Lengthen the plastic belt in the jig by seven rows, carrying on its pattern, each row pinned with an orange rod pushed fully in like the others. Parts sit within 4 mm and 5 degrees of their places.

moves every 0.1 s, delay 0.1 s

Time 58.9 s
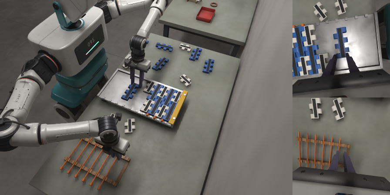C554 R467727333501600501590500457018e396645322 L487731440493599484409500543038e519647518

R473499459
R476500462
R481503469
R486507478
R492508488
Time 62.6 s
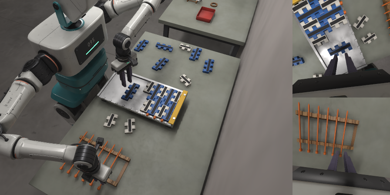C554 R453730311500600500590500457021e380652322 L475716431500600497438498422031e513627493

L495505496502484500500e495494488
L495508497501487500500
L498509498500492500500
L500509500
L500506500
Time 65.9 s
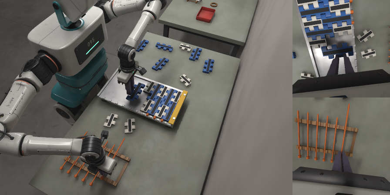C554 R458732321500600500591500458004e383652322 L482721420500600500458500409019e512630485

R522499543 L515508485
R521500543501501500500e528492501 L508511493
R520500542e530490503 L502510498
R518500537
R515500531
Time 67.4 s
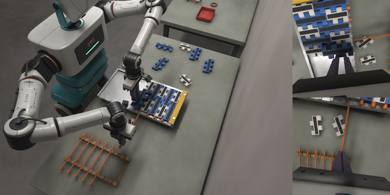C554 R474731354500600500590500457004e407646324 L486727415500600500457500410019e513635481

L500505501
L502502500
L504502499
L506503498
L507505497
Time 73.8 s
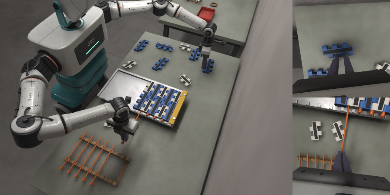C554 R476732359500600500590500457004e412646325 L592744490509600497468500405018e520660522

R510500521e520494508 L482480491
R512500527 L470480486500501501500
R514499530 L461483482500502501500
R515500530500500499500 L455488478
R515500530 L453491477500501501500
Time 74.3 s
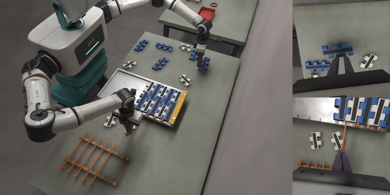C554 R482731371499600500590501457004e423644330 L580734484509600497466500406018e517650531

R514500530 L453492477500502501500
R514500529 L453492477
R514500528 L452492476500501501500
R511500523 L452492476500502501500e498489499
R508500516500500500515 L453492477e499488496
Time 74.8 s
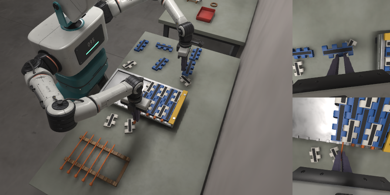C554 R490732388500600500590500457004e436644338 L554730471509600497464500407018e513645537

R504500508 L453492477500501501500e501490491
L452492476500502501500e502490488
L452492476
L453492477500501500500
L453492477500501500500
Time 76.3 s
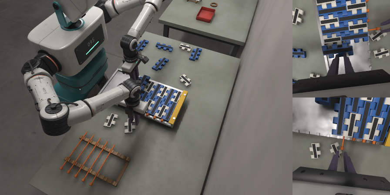C554 R486731381500600500590500457019e431644334 L487723437508600496458500409018e515630501

hold
hold
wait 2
R500500500500500500480 L502502500
L503505500
L503508499
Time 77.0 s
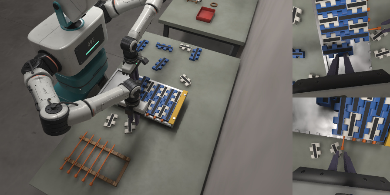C554 R486731381500600500590500457019e431644334 L487725437508600496458500409018e515631501

L503510499
L502510499
L501509499
L501507499
L501504500500500500511
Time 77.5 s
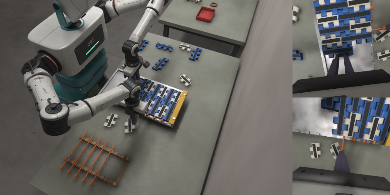C554 R486731381500600500590500457000e431644334 L488730436508600496458500409018e516634499

L500502500
hold
hold
hold
hold
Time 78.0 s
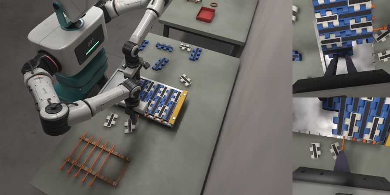C554 R486731381500600500590500457000e431644334 L488731436508600496458500409029e517634499

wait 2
R503500506 L500491500
R507500512 L502482502500501500500
R509499518e515496511 L509478511500505500500
R510500521 L518480521501509500500
R509500519 L526487532501514500500
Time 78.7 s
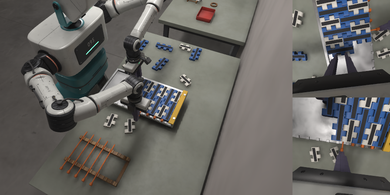C554 R489731387500600500590500457000e435643337 L491724439508600496453500412029e516631504

R507500515 L532496538501517500500e496507556
R504500509 L534501541501518500500
R502500504 L535502542502518500500
L535503542502518500500
R500500500 L535503542502518500500
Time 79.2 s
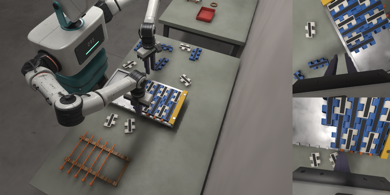C554 R492731393500600500590500457000e441643342 L509722461506600495427501431029e512637534

R498499494 L535503543502519500500e481515540
R495496488 L536502542502519500500e481513533
R493490490500503500500 L536502541502518500500e482514529
R494486496500507500510 L535502542502518500500e483514524
R494487499500512500508 L535503543502519500500e485511519
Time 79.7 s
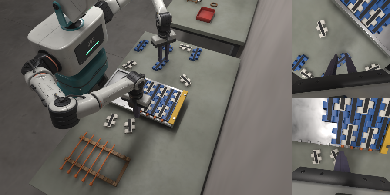C554 R490728389500600500589500454000e437642339 L528724485503600496408501460029e502646556

R491491498500517500510 L536502542502519500500
R489494497500519500500 L536502541502519499500
R489498497500519501508 L536502541502519499500
R490500497500519501500 L536502542502518500500
R490501497500519500512 L536502542502518500500
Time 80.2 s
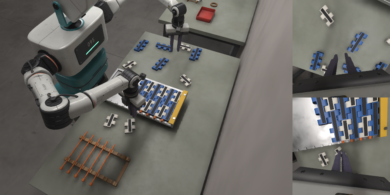C554 R485724388500600500569500428013e433639337 L547725508501600497400501495029e495652564

R489502497500519500500e492494497 L536502542501519499500
R489502498500519500504 L535503541502519499500
R490502498500519500500 L534504539502518500500
R490504497500518500504 L532506535502516500500e511495488
R489505497500518500500 L526509528501513499500
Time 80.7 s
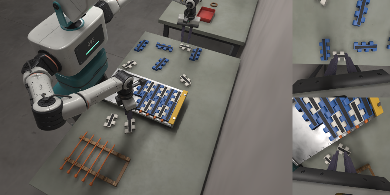C554 R479725386500600500539500408026e428637335 L566727532499600499404499529029e497652563

R489506498500519500503 L519512520501509499500
R490510498500517500500 L510514510501505499500
R492513498500514500500 L504511502
R495513499500509501500 L501506500
R499511500
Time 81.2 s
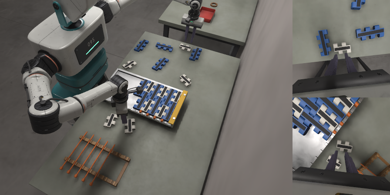C554 R474731385500600500509500400029e426638333 L572733539500600500408500540029e501653558

R500506500500500500500
R500502500
hold
hold
R500508499500499500500 L500508500
R500516499 L500516500
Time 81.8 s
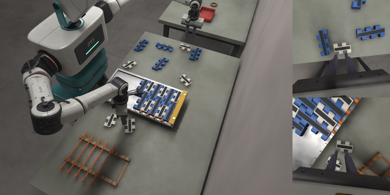C554 R474733385500600500508500400029e426640333 L572733539500600500408500540029e501653558

R500519500500499500500 L500520500
R500519500 L500520500
R500516500 L500516500
R500511500e503502501 L500510499
R500505500 L500504499
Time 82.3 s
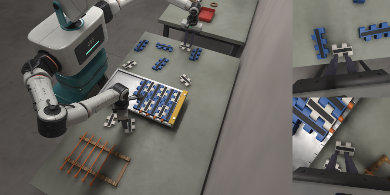C554 R474743385500600500509500400029e429644333 L572743539500600500408500540029e502656557

L500502500
hold
R500500500500500500471 L500500500500500500471
hold
hold
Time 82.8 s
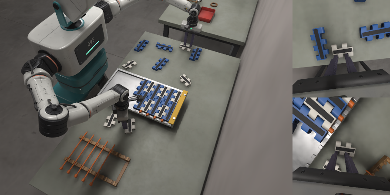C554 R474744385500600500509500400029e429644333 L572744539500600500408500540029e502656557

hold
hold
hold
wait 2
R500491500
R500482500
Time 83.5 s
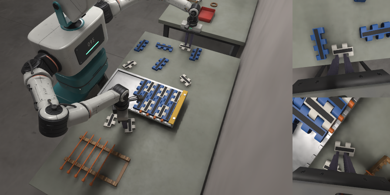C554 R474744385500600500509500400018e429644333 L572744539500600500408500540019e502656557

R500472501
R500464502500501500500
R501460506500503500500
R502461513500506500500
R504468525500511501500e511477515
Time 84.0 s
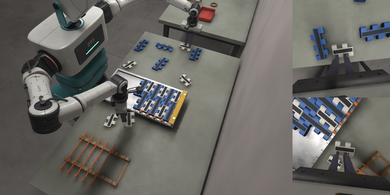C554 R474725387501600500505500400018e425635334 L572744539500600500408500540019e502656557

R507476535500515501500
R508487540500517500500
R508496541500518500500
R508502541501518500500
R507507539501517499500
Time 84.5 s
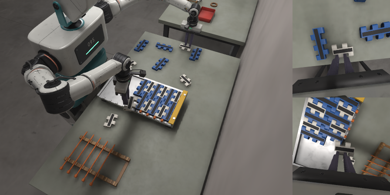C554 R477716405500600499479499402018e437627346 L572744539500600500408500540019e502656557

R506513531501514499500
R504517521501510500500
R502515510500505500500
R501511503
R500506500
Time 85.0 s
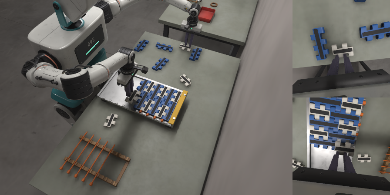C554 R479723419499600500457499410018e448628357 L572744539500600500408500540019e502656557

hold
hold
hold
hold
R501502498500501500500
R502505497
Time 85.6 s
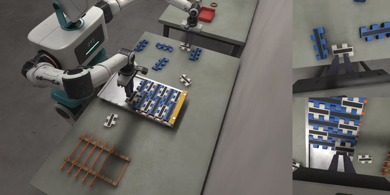C554 R480725419500600500457500410018e448629357 L572744539500600500408500540019e502656557

R502508497
R502510498
R501510499
R501509500e502501502
R501507500
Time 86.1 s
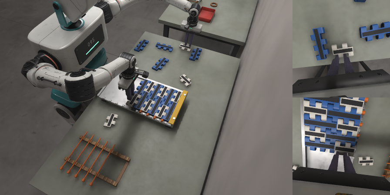C554 R480730418500600500457500410018e449632357 L572744539500600500408500540019e502656557

R501504500500501500511
R500502500
hold
hold
hold
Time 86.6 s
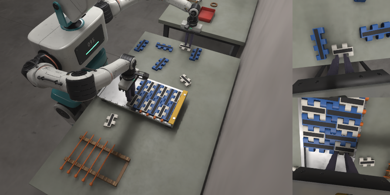C554 R481731418500600500456500410029e450632358 L572744539500600500408500540019e502656557

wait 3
R500492500 L498492498500499500500
R499483498500499500500 L495485495500498500500
R496478489500495500500 L486481486500493500500
R492479478500490500500 L477480478500488500500
R488486468500486500500 L469483470500485500500
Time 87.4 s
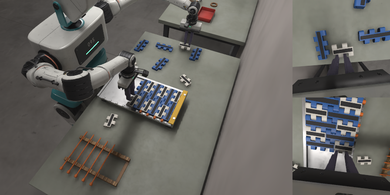C554 R480725416500600500459500409029e447629355 L569739536500600500406500535019e500655560

R485494462500483500497 L465488466500484501500
R485499460500482500500 L464492465500483501500
R485501459500482500500 L463493465499482501500
R485502459499482501500e466507475 L462493465499482501500
R485502460499482501500e466506479 L463493464499482501500
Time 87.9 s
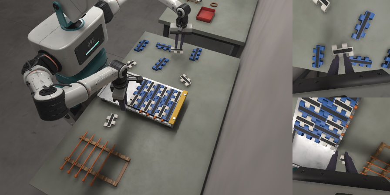C554 R473721396501600501489501401026e429631338 L551732518501600500400501505019e494655566

R485502460499482501500 L463493464500482501500
R485502459500482500500 L463493464500482501500
R485501459500482500500 L463493464499482501500
R485501460499482500500 L463493464499481501500
R486501460499482500500 L463493464499481501500e514488484
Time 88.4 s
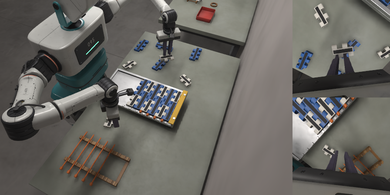C554 R464722371500600501527501404026e403639325 L529728496501600500406501467019e497652562

R486501460499482501497 L463493464499482501500e516486480
R485501459499481501497 L464493464500482501500e518484477
R485502459499481500500 L464493465500482501500
R485502459500482500500 L463492464499482500500
R485501460500482500500 L463493464499482500500
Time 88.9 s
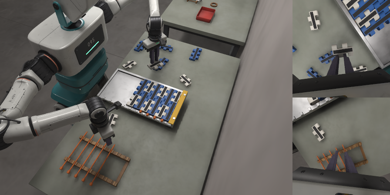C554 R456723348500600500559500419023e384647322 L509724475500600501422501437019e508644547

R485501460499482500500e476509502 L463493465499482501500
R485502460499482500500 L464493465499482501500
R485503460499482501500 L466495466500482501500e511481450
R486505460499482501500 L468498468500484501500
R488508465499484500500 L475504475499487500500
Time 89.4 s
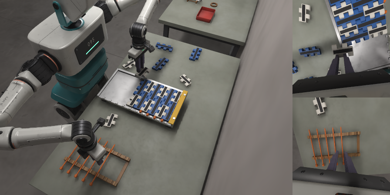C554 R448724326500600500583500444023e372653323 L489721456500600501447501415019e515634521

R490511473499487500500 L482509483499491500500
R494512485500493500500 L491510491
R498511494500498500500 L498509497
R500506499 L500506500
L500502501500499500500
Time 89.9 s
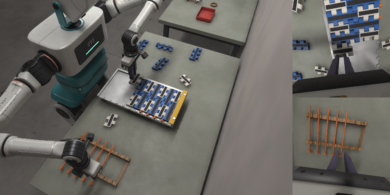C554 R444730316500600501590500457023e370655324 L482725450500600500457500410019e517635512

hold
L501500500500500500500
L501500500
hold
hold
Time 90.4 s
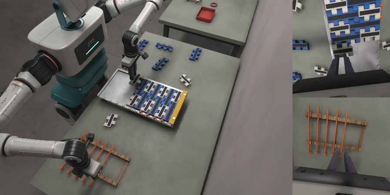C554 R444730316500600500590500457023e370655324 L482725450500600500457500410019e517635512

L502502500
L503505499500501500500
L503508499
L502510499
L502510499
L502509499
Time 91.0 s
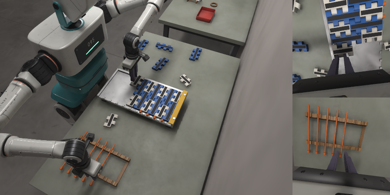C554 R444730316500600500590500457023e370655324 L484728449500600500457500410019e518637512

L501506499
L500504500500500500511
L500502500
hold
hold
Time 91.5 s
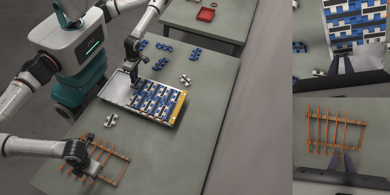C554 R444730316500600500590500457023e370655324 L484732449500600500457500410029e518639511

hold
hold
R500508499500499500500 L500492500
R500516498 L502483501
R499519499500499500500 L510479507
R500519500 L520479515
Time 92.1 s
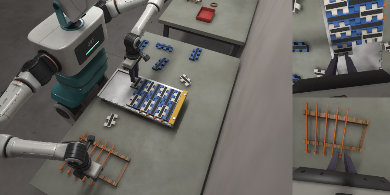C554 R444735315500600500591500458023e370655324 L485727450500600500456500410030e518637513

R500515500 L530487523e492498542
R500510500499500500477 L538496528500499500500
R500505500 L542500530
R500501500500500500500 L543502531
R500500500 L543503531
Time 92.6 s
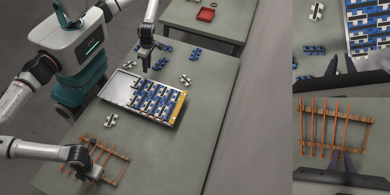C554 R444741315500600500591500458005e371656323 L506722466499600499457499410030e511641540

L543503531
L543503531501499499500e487509526
L543503531e488506521
L543502531
R500499500 L543502531
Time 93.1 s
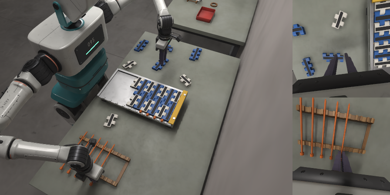C554 R444741315500600500591500458004e371656323 L528724482500600500458500409030e505645552

R500493500 L543503531
R501487502 L543503531500499499500
R505482509 L543502531
R509480519 L543502530
R515485530 L543503530e504497494
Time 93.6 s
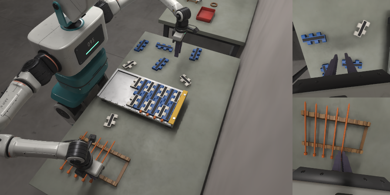C554 R446733320500600500591500458004e372655323 L553725501500600499459499409030e503650556

R519493538 L542503530
R520498541 L541504528501499499500
R521500542501501500500 L537507525
R521500543e531487498 L529510519
R520500542 L520513513500500499500
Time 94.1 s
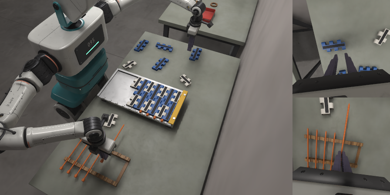C554 R457731342499600499590500457004e386650322 L574729516499600500460500408030e508650549

R518500537 L510513507
R515500531 L504511502
R511500523 L501506499
R508500515
R504500508
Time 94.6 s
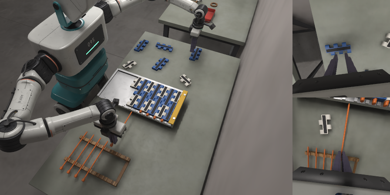C554 R464731357500600500591500457004e399647322 L576733518500600500460500409030e509652548

hold
hold
hold
R501500501 L500508500
R502500503 L499516500
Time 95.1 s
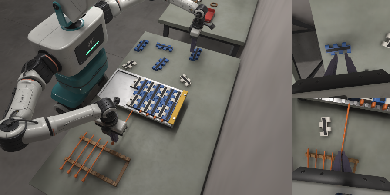C554 R464731358500600500590500457004e401646323 L576734518500600500460500408030e509652548

R504500507 L499520500
R505500509 L500519500
R505500510 L500515500
R505500510 L500511500
hold
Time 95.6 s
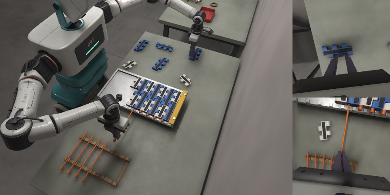C554 R467731363500600500590500457004e406646324 L576744518500600500460500408030e510656547

hold
R500500500 L500500500
L500500500500500500471
hold
hold
hold
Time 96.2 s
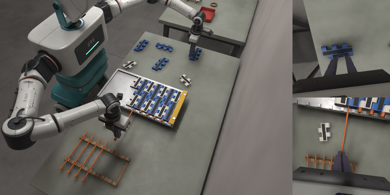C554 R467731363500600500590500457004e406646324 L576744518500600500460500409030e510656547

hold
hold
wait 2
R503500506
R506500513e515494505
R510500521
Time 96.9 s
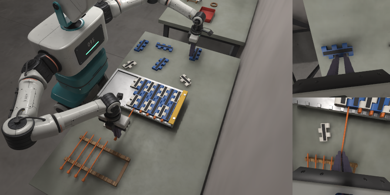C554 R468731365500600500590500457004e409645325 L576744518500600500460500409019e510656547

R513499527
R514500530
R515500530
R515500530
R515500529
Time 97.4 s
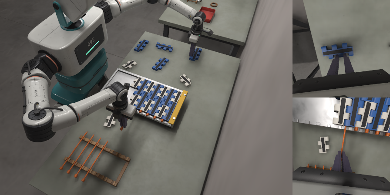C554 R475731381499600500590500457004e425643331 L576744518500600500460500409019e510656547

R514500529e527496517
R513500528
R511500523
R508500516500500499515
R504500508
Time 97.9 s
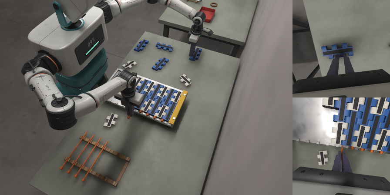C554 R482731394499600500590500457004e436642339 L576744518500600500460500409019e510656547

hold
hold
R500500500
hold
hold
R497500495
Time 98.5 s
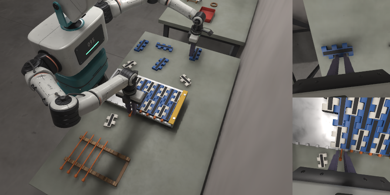C554 R483731396500600500590500457019e438642340 L576744518500600500460500409019e510656547

R494500489
R492499482
R490499479
R491499481
R493500486
